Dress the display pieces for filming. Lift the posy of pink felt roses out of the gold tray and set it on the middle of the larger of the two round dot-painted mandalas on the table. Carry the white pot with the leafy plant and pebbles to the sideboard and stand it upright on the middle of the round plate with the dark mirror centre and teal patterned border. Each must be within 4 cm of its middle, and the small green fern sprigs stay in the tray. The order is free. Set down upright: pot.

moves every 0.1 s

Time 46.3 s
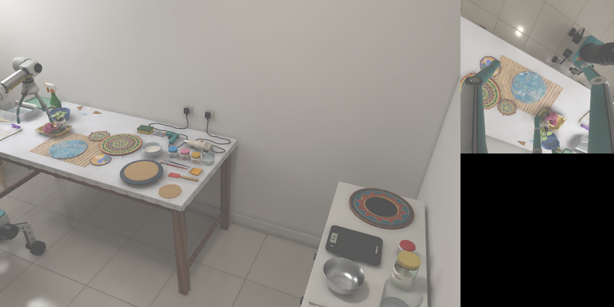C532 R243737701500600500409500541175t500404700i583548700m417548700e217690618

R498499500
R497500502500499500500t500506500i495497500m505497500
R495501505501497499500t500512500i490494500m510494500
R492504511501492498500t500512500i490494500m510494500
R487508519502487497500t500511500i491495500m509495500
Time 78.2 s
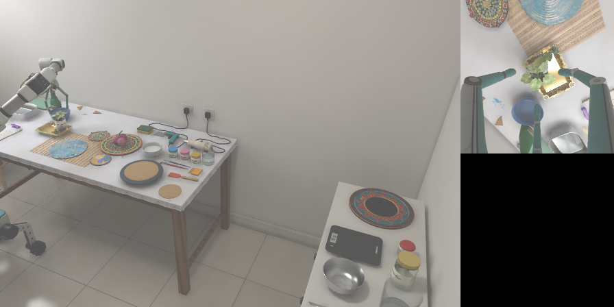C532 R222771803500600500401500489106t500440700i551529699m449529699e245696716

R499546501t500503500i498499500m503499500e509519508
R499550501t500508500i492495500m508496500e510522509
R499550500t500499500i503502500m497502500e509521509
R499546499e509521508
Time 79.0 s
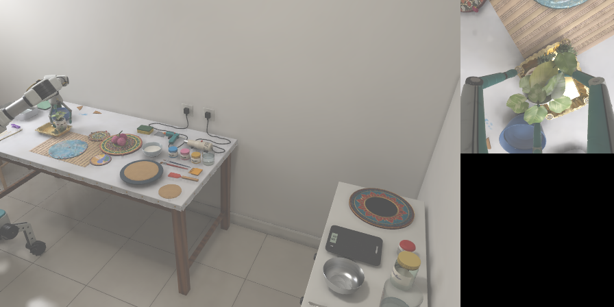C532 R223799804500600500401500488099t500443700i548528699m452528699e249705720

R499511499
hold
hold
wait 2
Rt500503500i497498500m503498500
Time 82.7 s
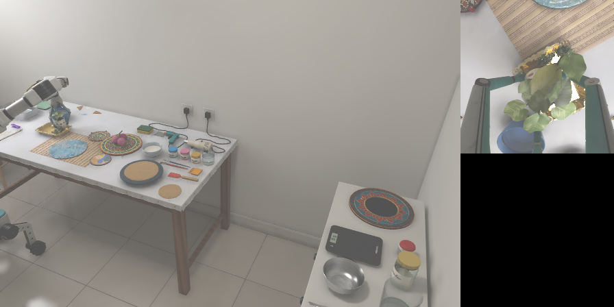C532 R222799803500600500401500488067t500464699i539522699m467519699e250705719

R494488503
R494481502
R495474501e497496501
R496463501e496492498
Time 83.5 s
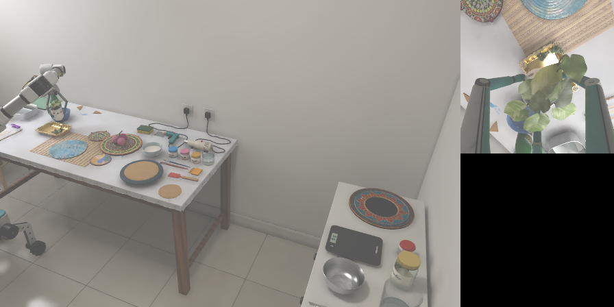C532 R221780803500600501401500488067t500464699i539523699m467520699e247699717

R532457485e507497480
R548471479e514504474
R558481475e518509469
R564490472e519513470
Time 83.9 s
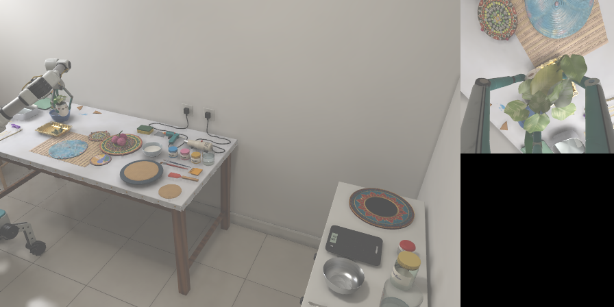C532 R236769797500600501401500488067t500464699i539523699m467520699e250698709

R566494471e519516471
R567496472
R566495471
R566495471
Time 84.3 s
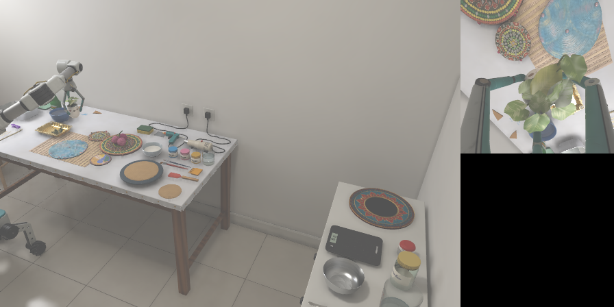C532 R258768788499600501401500488067t500464699i539523699m467520699e255703699

R566495471
R566495472m524489494e510514486
R566495471e509514488
R566495471e508513493
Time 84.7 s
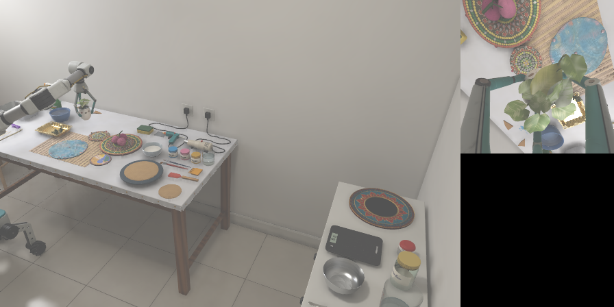C532 R279768779499600501401499488067t500464699i539523699m467520699e258706692

R566495471e507514495
R564495472e505511500
R561496473e504510504
R554496476
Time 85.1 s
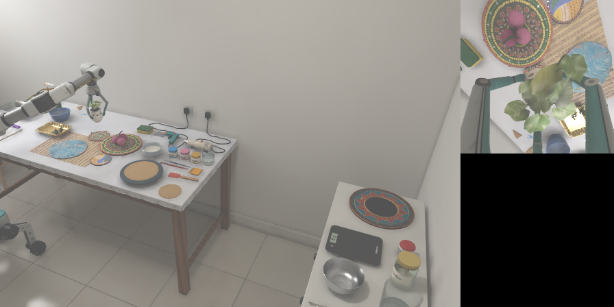C532 R300767771499600501401499488067t500465699i539523699m467520699e260710690

R545495479
R532495484
R521496489
R511497494
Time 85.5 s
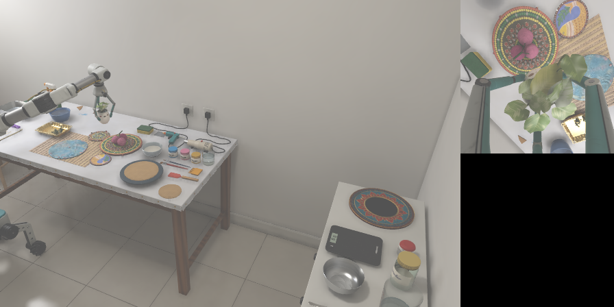C532 R311767766499600501401500488067t500465699i539523699m467520699e261711692

hold
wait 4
Ri476489496m524489494
hold
R497496499
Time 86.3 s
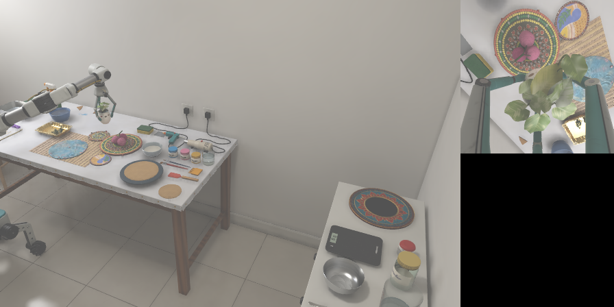C532 R312767766500600500401500488067t500465699i539523699m467520699e261711692

hold
hold
hold
hold
B500499500
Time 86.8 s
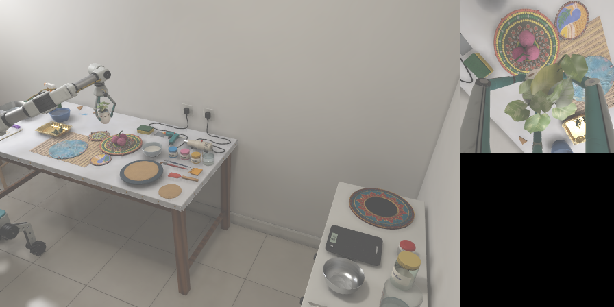C532 R311766766500600500401500488067t500465699i539523699m467520699e260710692

B500496500
R498498499 B500492500
B500487500
B500482500
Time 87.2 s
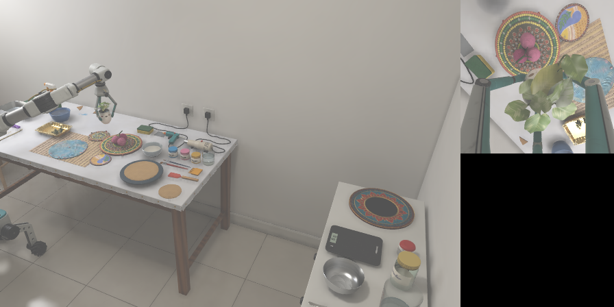C532 R314766765500600500401500488067t500465699i539523699m467520699e263711691

B499477500
B499473500
B500470500
Rt500513498 B500466500
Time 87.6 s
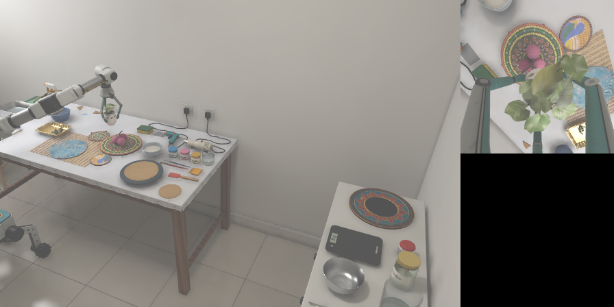C532 R324767760500600500401500488067t500465699i539523699m467520699e273711686

B499462499
B499457499
B499454500
B500450500
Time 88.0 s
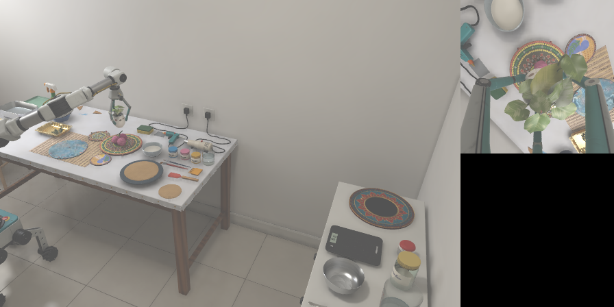C532 R339766752500600500401500488067t500465699i539523699m467520699e289711678

B499447500
B499444500
B499441500
B499438499
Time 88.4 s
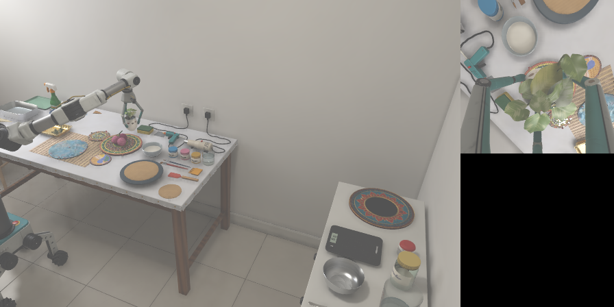C532 R360766742500600500401500488067t500465699i539523699m467520699e309711668

B499436499
B499434499
B499432500
B499431500
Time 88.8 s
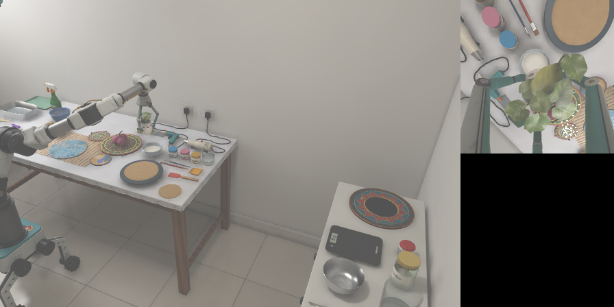C532 R385767730500600500401500488067t500465699i539523699m467520699e334711656

B499430499
B499428499
B499427500
Ri475489495m525490493 B499427500
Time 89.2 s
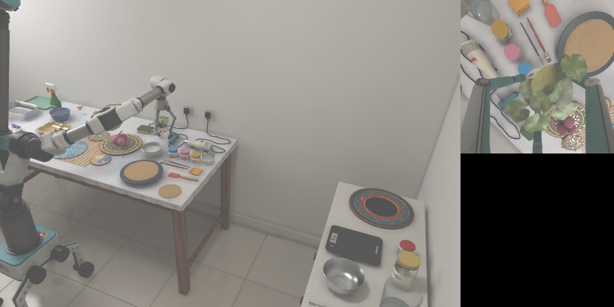C532 R412766717500600500401500488067t500465699i539523699m467520699e361711643

B499427499
B499427499
Ri476490496m524490494 B499428500
B499428500
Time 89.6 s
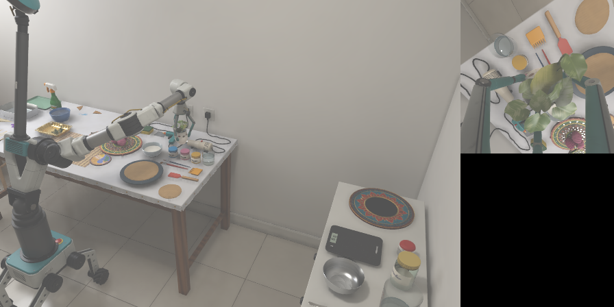C532 R437767705500600500401500488067t500465699i539524699m467520699e389711630

B499429499
Ri475489495 B499430499
B499432500
B499434500
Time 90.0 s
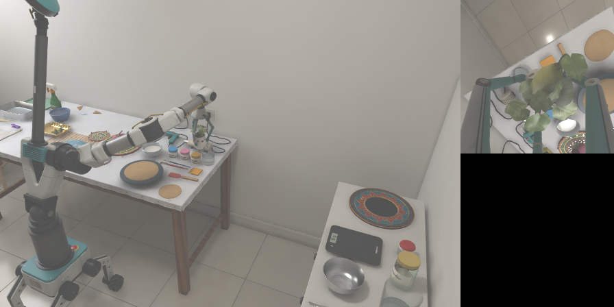C532 R466767691500600500401500488067t500465699i539524699m467521699e415711617

B499436499
B499439499
B499441500
B499444500
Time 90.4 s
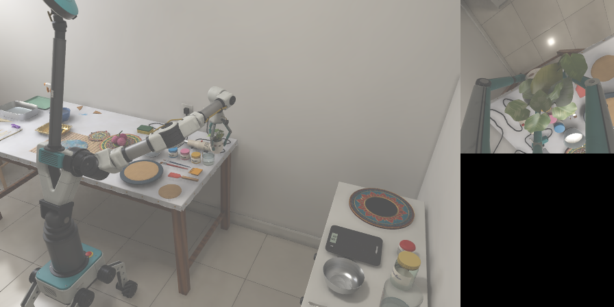C532 R490767679500600500401500489067t500465699i539524699m467521699e438711606

B499447500
B499450499
B500453499
B500457500
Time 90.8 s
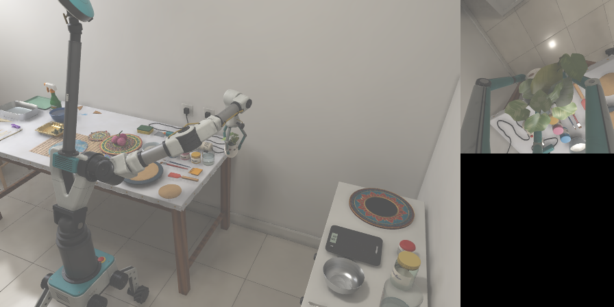C532 R507767671500600500401500489067t500465699i539524699m467521699e457710596

B500461500
B499465500
B499469500
B499473500
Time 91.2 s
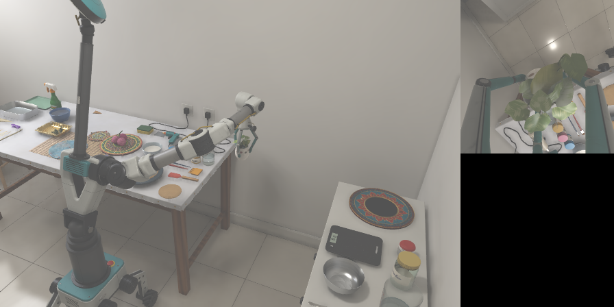C532 R521767664500600500401500489067t500465699i539524699m467521699e471710590

B500477500
Rt500512498i475490495m523489494 B500482500
B500487500
B500491500
